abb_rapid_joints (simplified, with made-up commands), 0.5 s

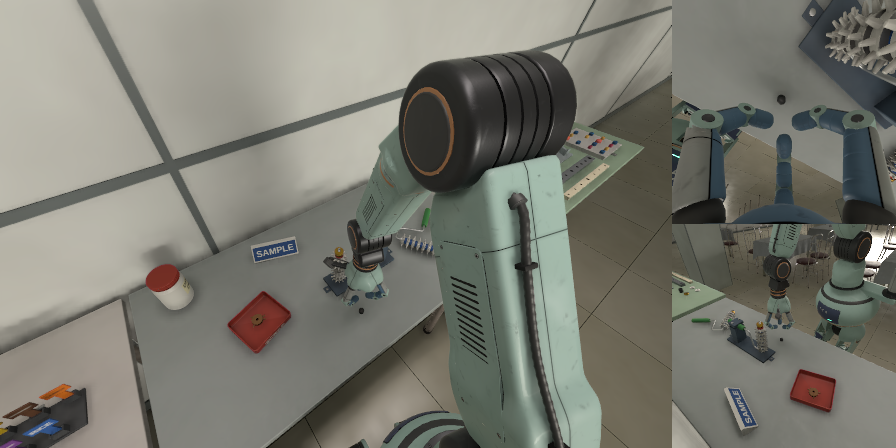R joints 1 26 127 1 21 65, 370 -10 84, -1 0 -100, 39 -92 0, 23, tips 0 -21 131, 16 9 130, -16 9 130. Torso joints 291. Base. Camera 47 182 754, 65 -24 -73, -35 -94 0
MoveAbsJ [1.4,25.8,126.6,0.5,21.3,64.9], v10, fine, tool0;
g_MoveTo 22.6;
Set_thumb [0.0,-21.3,131.0];
Set_index [15.6,9.2,130.1];
Set_middle [-15.9,9.4,129.9];
Set_torso [291.4];
Set_base [0.0,0.0,0.0];

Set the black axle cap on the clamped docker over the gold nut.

MoveAbsJ [1.7,35.2,126.7,0.9,11.9,55.7], v150, fine, tool0;
g_MoveTo 27.8;
Set_thumb [0.0,-21.8,132.9];
Set_index [18.5,11.3,132.0];
Set_middle [-18.8,11.0,132.0];
